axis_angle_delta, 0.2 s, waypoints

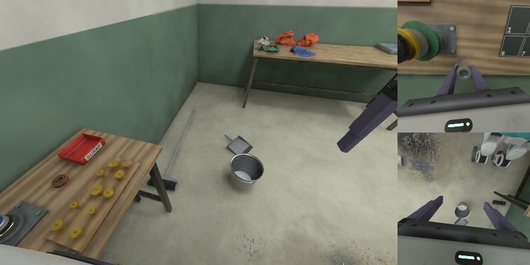R 400 -299 325, 0 0 -100, 0 100 0, 128. L 43 703 146, -2 10 -99, -99 -10 1, 43. Base. Camera 150 17 546, 70 15 -70, 21 -98 0

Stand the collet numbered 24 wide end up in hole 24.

right position: -0.1 -0.1 0.0
left position: 0.0 0.0 0.1; rotation: 0.62 -0.66 0.42 0.1; gripper: 3.3
base: -0.9 0.0 1.3
